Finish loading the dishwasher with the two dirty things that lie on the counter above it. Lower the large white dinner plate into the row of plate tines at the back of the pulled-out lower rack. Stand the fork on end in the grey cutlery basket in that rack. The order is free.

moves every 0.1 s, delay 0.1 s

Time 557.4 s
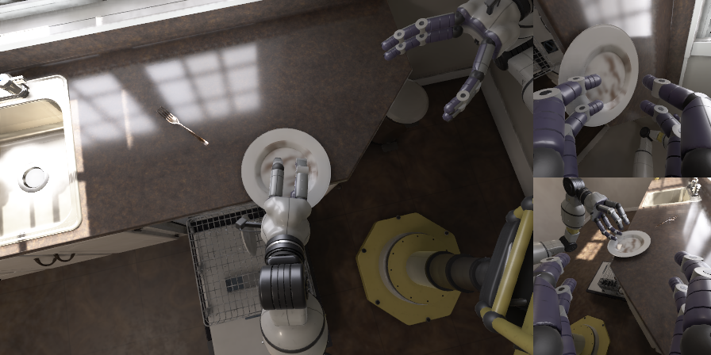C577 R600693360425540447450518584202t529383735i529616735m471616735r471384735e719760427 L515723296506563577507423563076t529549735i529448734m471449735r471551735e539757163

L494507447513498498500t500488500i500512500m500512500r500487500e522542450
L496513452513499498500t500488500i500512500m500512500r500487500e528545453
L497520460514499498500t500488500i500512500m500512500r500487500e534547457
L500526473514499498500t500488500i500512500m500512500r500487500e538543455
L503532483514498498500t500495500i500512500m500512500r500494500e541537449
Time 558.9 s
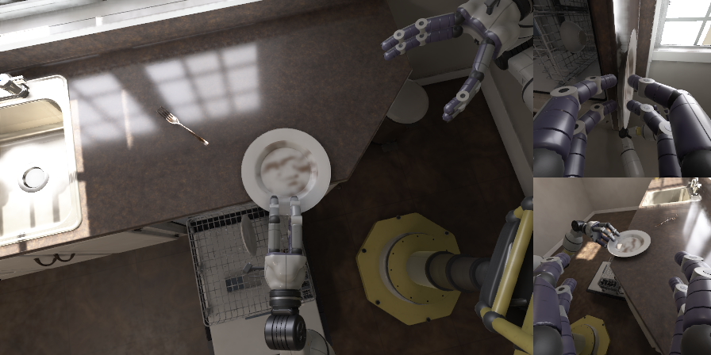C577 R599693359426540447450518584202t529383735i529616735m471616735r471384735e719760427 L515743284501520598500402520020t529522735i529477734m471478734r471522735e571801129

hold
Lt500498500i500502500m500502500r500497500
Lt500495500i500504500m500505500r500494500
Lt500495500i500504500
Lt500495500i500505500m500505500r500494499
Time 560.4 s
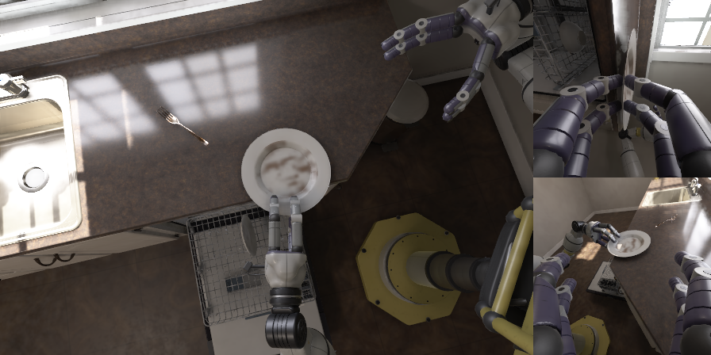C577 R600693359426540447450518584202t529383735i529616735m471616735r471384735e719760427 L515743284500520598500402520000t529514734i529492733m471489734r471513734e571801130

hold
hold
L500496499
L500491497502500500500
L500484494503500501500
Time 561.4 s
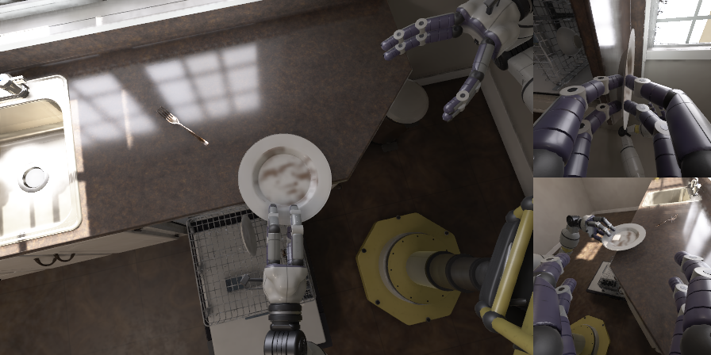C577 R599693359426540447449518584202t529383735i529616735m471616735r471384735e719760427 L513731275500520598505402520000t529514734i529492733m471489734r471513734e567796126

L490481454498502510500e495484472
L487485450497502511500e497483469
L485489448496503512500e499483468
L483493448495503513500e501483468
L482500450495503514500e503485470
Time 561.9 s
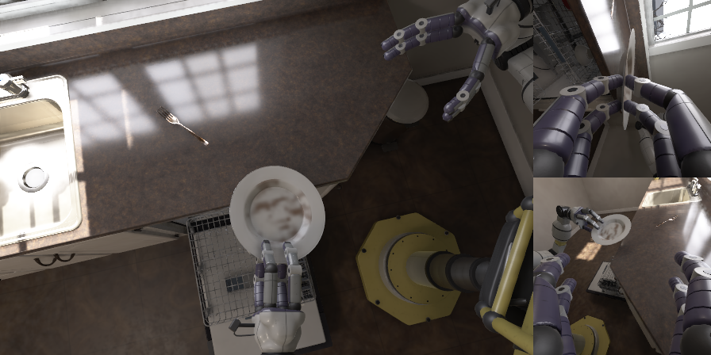C577 R600693359425540447450518584202t529383735i529616735m471616735r471384735e719760427 L507724248499528596526408528000t529514734i529492733m471489734r471513734e564786109

L480506453494502514500e505487472
L477514457493502515500i500528485e507490475
L475521461493502516500e508493478
L474528469493502515500e509498483
L473536475492502515500e510501486
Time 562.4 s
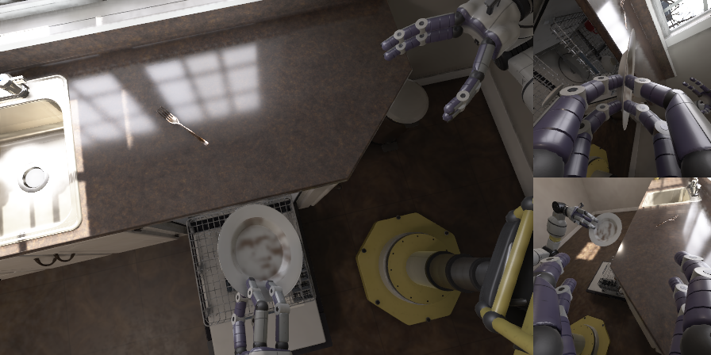C577 R600693359425540447450518584202t529383735i529616735m471616735r471384735e719760427 L495731225493541591552424538000t529514734i529492733m471489734r471513734e566778095

L473541482493501514500e510504490
L474543488493501514500e511508494
L474547494493500513500e510510497
L474548499494500512500e509510500
L475550502494500511500e508512503
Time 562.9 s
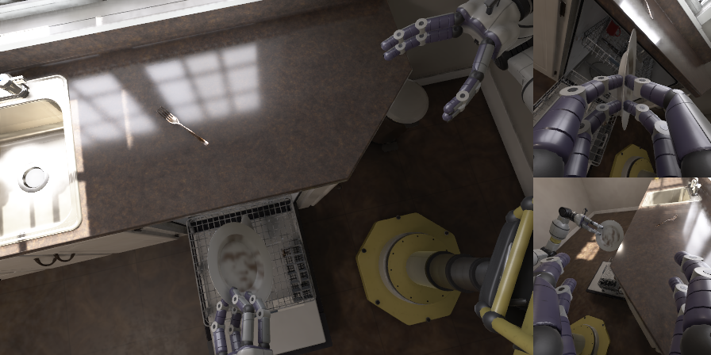C577 R600693359426540447450518584202t529383735i529616735m471616735r471384735e719760427 L479758217484552584572448546000t529514734i529492733m471489734r471513734e571781090

L475549504494500511500e507512506
L477549507494501511500e506513508
L477549509495501510500e505513509
L476550509495500510500e504513510
L476549510495500510500e504513512
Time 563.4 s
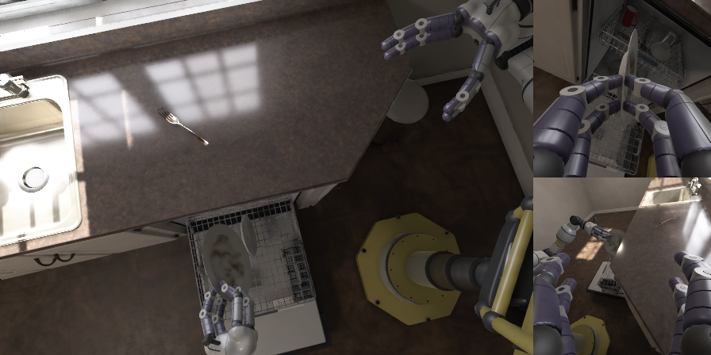C577 R599693359426540447450518584202t529383735i529616735m471616735r471384735e719760427 L466782220478558578581466548000t529514734i529492733m471489734r471513734e573785094

L476547511495501510500e503513515
L475548512495501510500e501512516
L474548512495501510500e500511517
L474546511494502510500e500510518
L473545510494502511500e498509519
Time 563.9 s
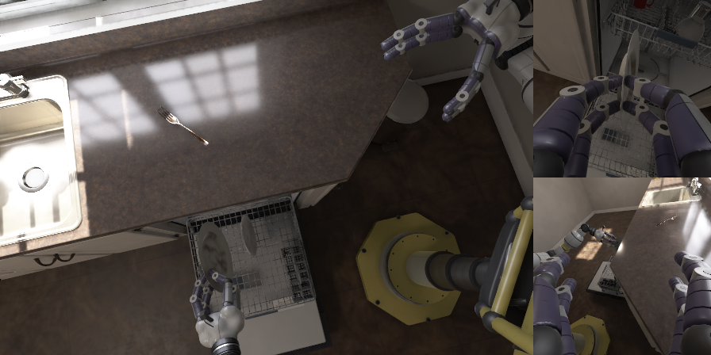C577 R599693359426540447450518584202t529383735i529616735m471616735r471384735e719760427 L452809226471562573587486547000t529514734i529492733m471489734r471512734e572790102

L473543509494502511500e498508518
L476536507495502510500e498507517
L480528505496502509500
L484521504497501507500t500479489i500527485m500534481
L488516503498501505500
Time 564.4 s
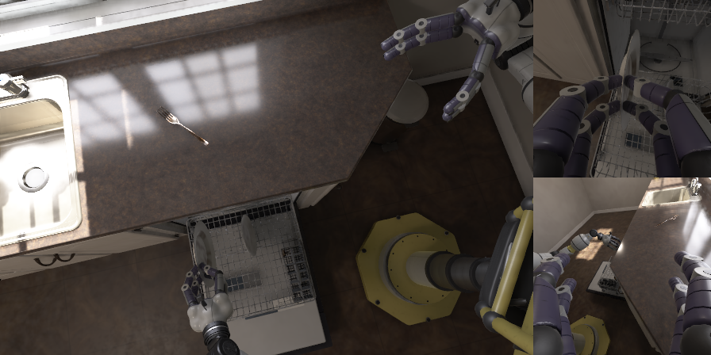C577 R599693359426540447450518584202t529383735i529616735m471616735r471384735e719760427 L439829230466565568591506541000t529514734i529492733m471489734r471512734e569792113

L494507501
L499501500501499502500
hold
hold
hold
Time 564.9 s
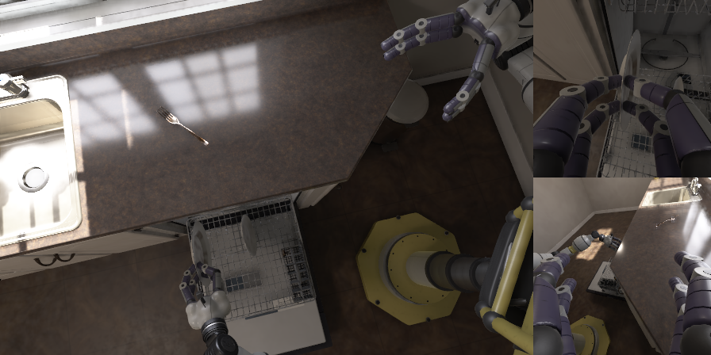C577 R599693359426540447450518584202t529383735i529616735m471616735r471384735e719760427 L436832230464565567591509540000t529514734i529491733m471489734r471512734e568792115

hold
L500504506501499502500
L499510513501498503500
L500516517501497503500
L499520516501497503500
L499524511e507512513
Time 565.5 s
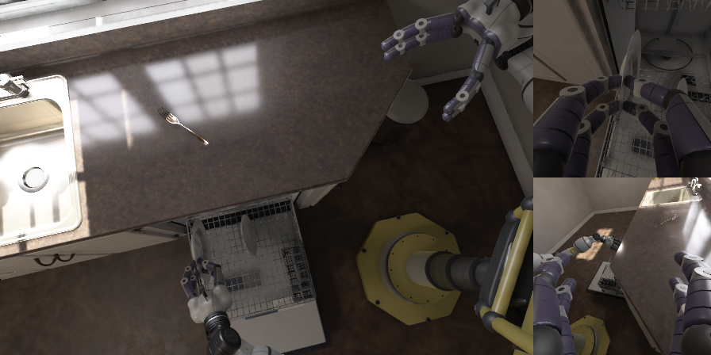C577 R599693359426540447450518584202t529383735i529616735m471616735r471384735e719760427 L436837235461565565590512542000t529514733i529491733m471489734r471512734e569795118

L500527506e507511511
L500527502e507509507
L501526500e507509505
L501526499501499501500
L501525499
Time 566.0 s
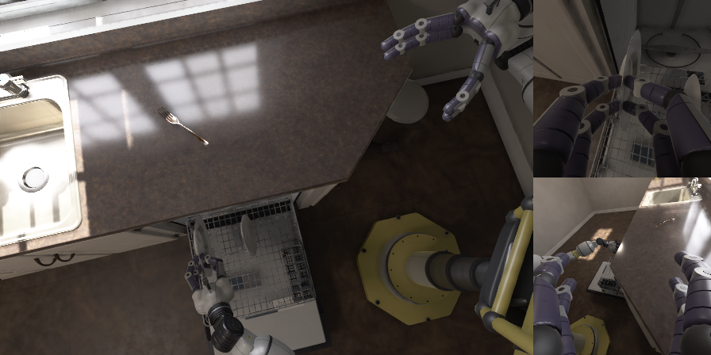C577 R599693359426540447450518584202t529383735i529616735m471616735r471384735e719760427 L435853238459564565589513543000t529514733i529491733m471489734r471512734e572800124

L500520500
L500513500501499501500
L500506500
hold
hold
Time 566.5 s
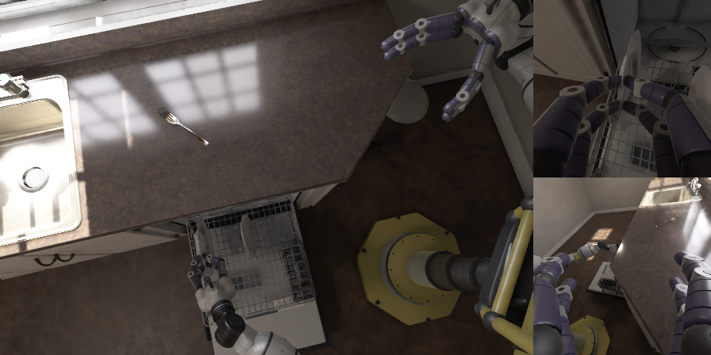C577 R599693359426540447450518584202t529383735i529616735m471616735r471384735e719760427 L435862238458564564589513544000t529514733i529491733m471489734r471512734e573801126

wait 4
Li500527486r500468484
hold
hold
hold
L501501499
L501503499
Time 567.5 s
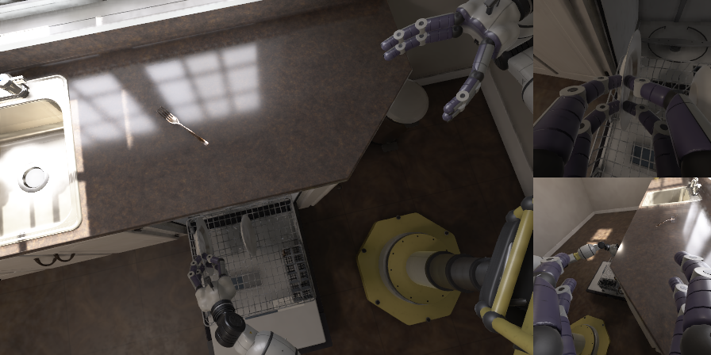C577 R599693359426540447450518584202t529383735i529616735m471616735r471384735e719760427 L435862238458564564589514544000t529514733i529491733m471489734r471512734e573801126

L501505500
L500504500
L500504499
L500503499
L501498500m500535481
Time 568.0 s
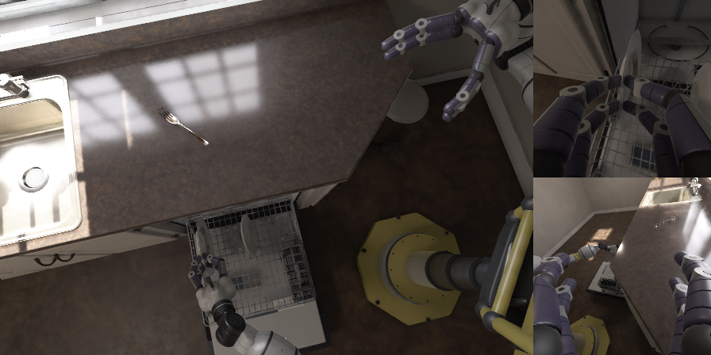C577 R600693359426540447450518584202t529383735i529616735m471616735r471384735e719760427 L435864238458564564589514544000t529514733i529491733m471489734r471512734e573802126

L501498500
hold
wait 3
L500500500500500500500t500482491i500526487r500470486
Lt500493498i500512495m500520491r500483493
Lt500524508i500475509m500478507r500524508
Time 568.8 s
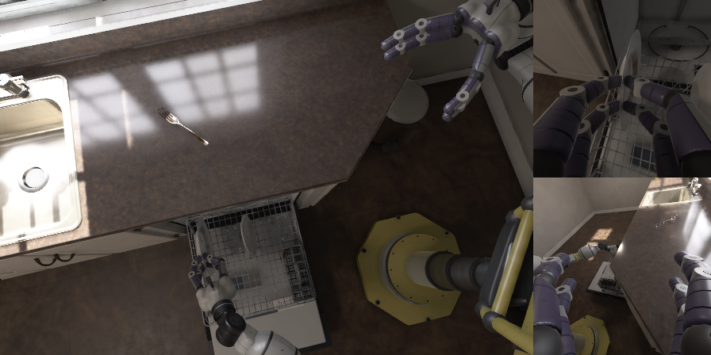C577 R599693359426540447450518584202t529383735i529616735m471616735r471384735e719760427 L435864238458564564589514544000t529514733i529491733m471489734r471512734e573802126

Lt500567510i500427510m500428509r500573509
L501501499t500585504i500412505m500403502r500590503
Lt500570493i500425494m500433497r500566496
Li500456490m500460491r500539491
Lt500516495i500478493m500481494r500520494
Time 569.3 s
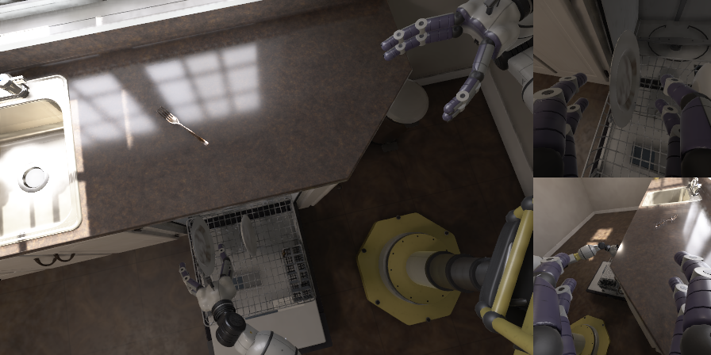C577 R599693359426540447450518584202t529383735i529616735m471616735r471384735e719760427 L435864238458564564589514544170t529601740i529405742m471402740r471597741e573802126

L500500500t500503499
Lt500501499
Lt500503499
hold
Lt500496500i500503500m500503500r500497500
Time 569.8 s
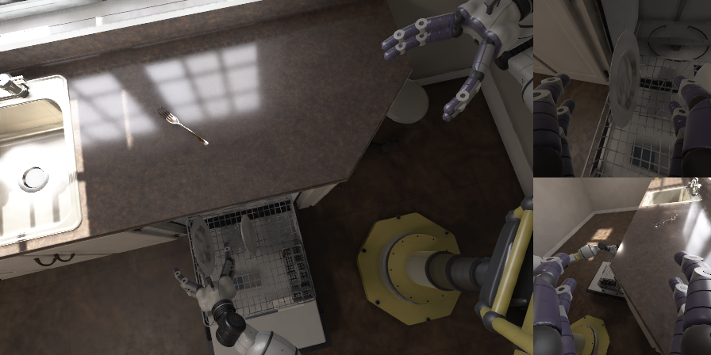C577 R600693359426540447450518584202t529383735i529616735m471616735r471384735e719760427 L435864238458564564589514544202t529616735i529384735m471384735r471616735e573802126

L502497497t500487500i500512500m500512500r500489500
L504494494
L507489490t500492499i500510499m500511499r500491499
L509485487t500494499i500510499m500511499r500491499
L511479482t500495500i500511500m500511500r500490500
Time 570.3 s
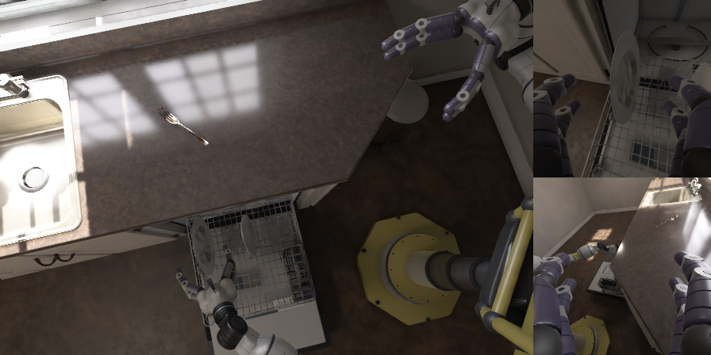C577 R599693359426540447450518584202t529383735i529616735m471616735r471384735e719760427 L437862235458564564588514545182t529604735i529397735m471397735r471604735e575802122

L513472479501501499500t500494500i500512500m500512500r500489500
L512465479503500496500t500493500i500512500m500513500r500489500e506494474
L509459482505498494500t500492500i500512500m500512500r500489500
L505454486507496492500t500492500i500512500m500512500r500489500
L500449490510495490500t500491500i500512500m500513500r500489500
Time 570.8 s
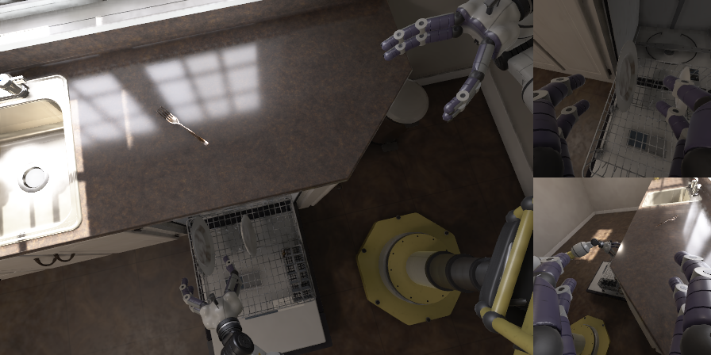C577 R600693359426540447449518584202t529383735i529616735m471616735r471384735e719760427 L443845225458563565587509548151t529593735i529416734m471417734r471587735e578799108

L495445495512493487500t500491500i500512500m500512500r500489500e489489498
L491443500513491484500t500490500i500512500m500512500r500489500e485490507
L489442504514491483500t500490500i500512500m500512500r500488500e482488511
L488442505513491483500t500490500i500512500m500512500r500488500e480486512
L486440506513490483500t500490500i500512500m500511500r500488500e478484514
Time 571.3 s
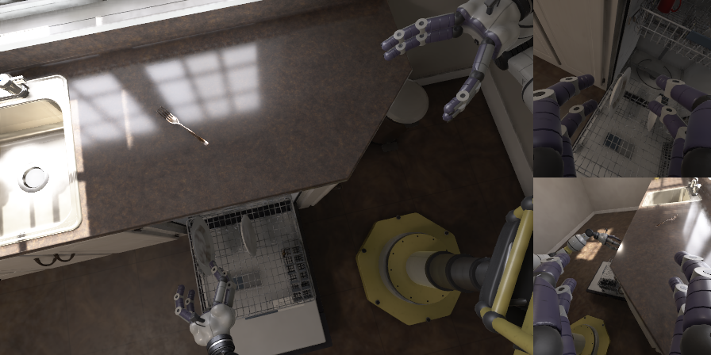C577 R600693359426540447450518584202t529383735i529616735m471616735r471384735e719760427 L441816223462558572577477559117t529577735i529434734m471436734r471570735e573794107

L486442508512490483500t500490500i500505500m500505500r500488500e477484516
L485442509511490483500t500488500i500505500m500504500r500495500e476482519
L486443511511490482500t500488500r500495500e475480520
L485443513510489483500t500499500i500502500e475478521
L485444514510489483500t500494499i500513498m500513498r500485498e476478523
